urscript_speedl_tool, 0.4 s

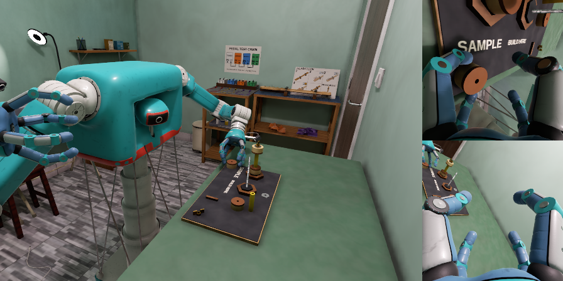R -239 141 390, 92 7 38, 38 1 -93, 76, tips 0 -45 123, 44 0 123, 0 44 123, -44 0 123. L 93 420 848, -20 67 -71, 55 -52 -65, 72, tips 0 43 123, 43 0 123, 0 -43 123, -43 0 123. Base. Camera 469, 1 37 93, 100 -3 0

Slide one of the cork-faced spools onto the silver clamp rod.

speedl(in_tool([0.000, 0.000, 0.000, 0.00, 0.00, 0.00]), a=5) # right
rq_move(101) # right
set_thumb([0.000, 0.000, 0.000]) # right
set_index([0.000, 0.000, 0.000]) # right
set_middle([0.000, 0.000, 0.000]) # right
set_ring([0.000, 0.000, 0.000]) # right
speedl(in_tool([-0.004, 0.003, -0.005, 0.00, 0.00, 0.00]), a=5) # left
rq_move(182) # left
set_thumb([0.000, -0.038, 0.000]) # left
set_index([-0.018, 0.000, -0.001]) # left
set_middle([0.000, 0.018, -0.001]) # left
set_ring([0.034, 0.000, 0.000]) # left
set_base([0.000, 0.000, 0.000])
